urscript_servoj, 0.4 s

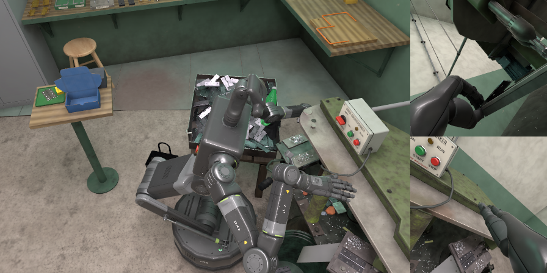R joints 80 54 -32 139 58 -98 53, 460 -199 987, 33 5 -94, 93 17 34, 29, tips 56 104 74, 27 143 97, 5 153 102, -17 142 102, -40 122 85. L joints 43 33 19 29 121 -78 -111, 614 460 681, 74 -49 -47, -39 26 -88, 0, tips 15 -40 123, 23 -53 125, 7 -51 125, -10 -42 57, -22 -41 52. Torso joints 150. Base. Camera 196 -897 2017, -17 65 -74, 97 23 -2
servoj([1.3945, 0.9463, -0.5535, 2.4282, 1.0191, -1.7174, 0.9213]) # right
rq_move(177) # right
set_thumb([0.056, 0.104, 0.074]) # right
set_index([0.027, 0.143, 0.097]) # right
set_middle([0.005, 0.153, 0.102]) # right
set_ring([-0.017, 0.142, 0.102]) # right
set_little([-0.040, 0.122, 0.085]) # right
servoj([0.7581, 0.5841, 0.3277, 0.5043, 2.1166, -1.3592, -1.9422]) # left
rq_move(255) # left
set_thumb([0.015, -0.040, 0.123]) # left
set_index([0.023, -0.053, 0.125]) # left
set_middle([0.007, -0.051, 0.125]) # left
set_ring([-0.010, -0.042, 0.057]) # left
set_little([-0.022, -0.041, 0.052]) # left
set_torso([0.150])
set_base([0.000, 0.000, 0.0000])

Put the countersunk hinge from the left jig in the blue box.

rq_move(176) # right
set_thumb([0.055, 0.104, 0.074]) # right
set_middle([0.005, 0.154, 0.101]) # right
set_ring([-0.018, 0.144, 0.098]) # right
set_little([-0.040, 0.122, 0.086]) # right
servoj([0.7345, 0.5824, 0.3332, 0.5648, 2.1163, -1.3380, -1.9065]) # left
set_thumb([0.017, -0.062, 0.113]) # left
set_index([0.021, -0.041, 0.120]) # left
set_middle([0.005, -0.040, 0.119]) # left
set_ring([-0.010, -0.043, 0.056]) # left
set_little([-0.022, -0.042, 0.052]) # left
set_base([0.000, 0.000, -0.0003])
